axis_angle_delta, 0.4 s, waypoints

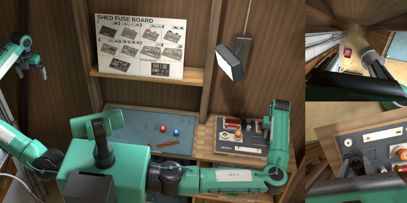R 487 -709 85, 0 0 -100, 4 100 0, 40. L 500 476 342, 0 0 -100, 0 -100 0, 110. Base. Camera -673 -312 1387, 71 12 -69, 15 -99 -2

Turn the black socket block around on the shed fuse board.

right position: 0.3 -1.2 0.0; rotation: 0.00 -0.03 1.00 26.6; gripper: 3.0
left position: 0.0 0.0 0.0; rotation: -0.31 -0.94 -0.16 0.1
base: 0.0 0.0 0.0
